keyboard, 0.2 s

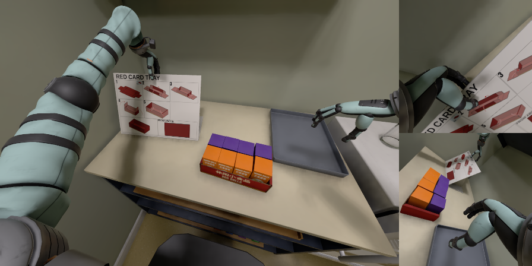R 359 279 262, -7 100 4, -68 -8 73, 62, tips 13 2 104, 18 77 106, 3 76 105. L -210 250 598, -3 98 -17, -15 -17 -97, 36, tips 13 -15 105, 18 -64 105, 3 -64 105. Base. Head 14 39. Camera 511, -2 73 69, 100 3 0

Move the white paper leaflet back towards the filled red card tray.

L> f2
